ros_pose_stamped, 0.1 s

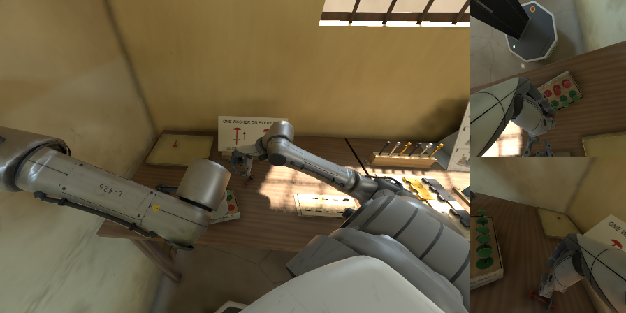R 494 -326 865, -6 22 -97, 95 32 2, 4, tips 17 36 122, 19 65 123, 7 48 72, -11 44 67. L 426 -162 947, 80 -33 -49, 50 -6 86, 3, tips 16 -37 134, 25 -55 136, 7 -58 135, -11 -46 61. Base. Head -34 43. Camera 121 -50 1389, 60 -41 -68, -57 -82 0
right_pose: {position: {x: 0.4940, y: -0.3259, z: 0.8652}, orientation: {x: -0.580, y: -0.807, z: -0.073, w: 0.087}}
right_gripper: {position: 0.0041}
right_thumb: {thumb_x: 0.0173, thumb_y: 0.0360, thumb_z: 0.1221}
right_index: {index_x: 0.0186, index_y: 0.0649, index_z: 0.1231}
right_middle: {middle_x: 0.0074, middle_y: 0.0478, middle_z: 0.0720}
right_ring: {ring_x: -0.0107, ring_y: 0.0445, ring_z: 0.0665}
left_pose: {position: {x: 0.4264, y: -0.1624, z: 0.9468}, orientation: {x: 0.684, y: 0.528, z: 0.252, w: 0.436}}
left_gripper: {position: 0.0028}
left_thumb: {thumb_x: 0.0163, thumb_y: -0.0371, thumb_z: 0.1341}
left_index: {index_x: 0.0254, index_y: -0.0546, index_z: 0.1355}
left_middle: {middle_x: 0.0069, middle_y: -0.0576, middle_z: 0.1347}
left_ring: {ring_x: -0.0111, ring_y: -0.0463, ring_z: 0.0605}
base: {forward: 0.0000, left: 0.0000, turn_left: 0.000}
head: {pan: -0.601, tilt: 0.750}

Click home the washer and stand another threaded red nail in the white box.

right_pose: {position: {x: 0.5525, y: -0.3041, z: 0.8747}, orientation: {x: -0.543, y: -0.832, z: -0.078, w: 0.078}}
right_gripper: {position: 0.0046}
right_thumb: {thumb_x: 0.0173, thumb_y: 0.0352, thumb_z: 0.1221}
right_index: {index_x: 0.0186, index_y: 0.0652, index_z: 0.1231}
right_middle: {middle_x: 0.0064, middle_y: 0.0469, middle_z: 0.0794}
right_ring: {ring_x: -0.0107, ring_y: 0.0437, ring_z: 0.0705}
left_pose: {position: {x: 0.4159, y: -0.1619, z: 0.9389}, orientation: {x: 0.656, y: 0.479, z: 0.309, w: 0.494}}
left_gripper: {position: 0.0000}
left_thumb: {thumb_x: 0.0134, thumb_y: -0.0502, thumb_z: 0.1300}
left_index: {index_x: 0.0231, index_y: -0.0466, index_z: 0.1316}
left_middle: {middle_x: 0.0065, middle_y: -0.0534, middle_z: 0.1327}
left_ring: {ring_x: -0.0111, ring_y: -0.0455, ring_z: 0.0610}
